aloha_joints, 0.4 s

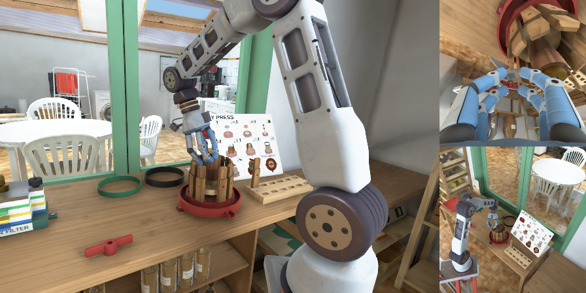R joints 43 19 105 -9 79 71, 548 -313 187, -39 15 -91, -35 -94 0, 20, tips 19 -17 146, 18 18 147, -18 16 147, -18 -16 147. Torso joints 427. Camera 498 414 437, 2 -96 -28, -100 -4 7
[0.757, 0.330, 1.837, -0.164, 1.374, 1.241, 0.16, 0.019, -0.017, 0.146, 0.018, 0.018, 0.147, -0.018, 0.016, 0.147, -0.018, -0.016, 0.147, 0.427]

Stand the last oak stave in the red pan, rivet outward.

[0.855, 0.221, 1.825, -0.328, 1.395, 0.827, 0.15, 0.019, -0.017, 0.146, 0.018, 0.017, 0.147, -0.018, 0.016, 0.147, -0.018, -0.017, 0.147, 0.427]
